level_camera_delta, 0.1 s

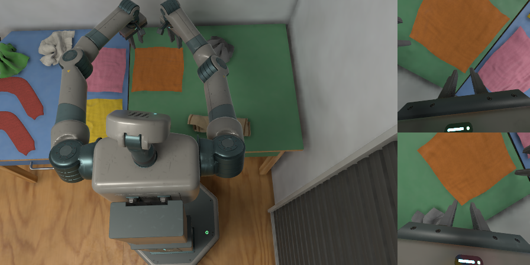R -101 1447 988, 4 100 4, -71 0 71, 40. L -292 1448 984, -3 100 4, -71 1 -71, 38. Base. Camera 2357, 1 94 34, 100 -1 0

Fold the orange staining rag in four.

R499525500 L500525501500500500500 B500500500
